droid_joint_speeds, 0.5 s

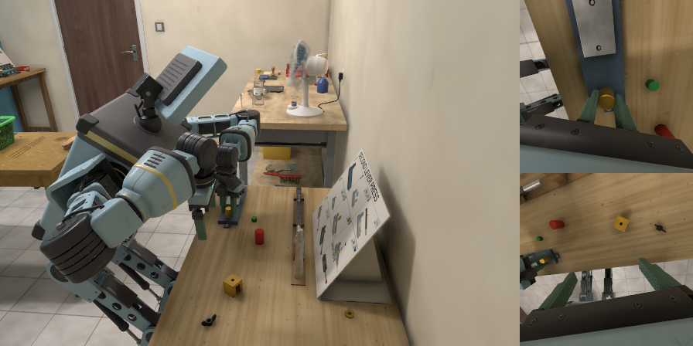R joints 150 70 -88 128 -59 95 -117, 364 -267 211, 0 19 -98, 0 -98 -19, 110. L joints 124 24 -93 127 -90 88 -8, 357 55 41, 0 1 -100, 93 -36 0, 27. Torso joints 322. Base. Camera 581 -1077 732, -9 90 -43, 100 9 -1

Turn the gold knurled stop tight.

[-0.01, 0.00, 0.00, 0.00, -0.01, 0.00, 0.00, 0.00, -0.01, 0.01, 0.00, 0.01, -0.02, -0.01, -2.22, 0.85, 0.002, 0.000, 0.000, 0.000]
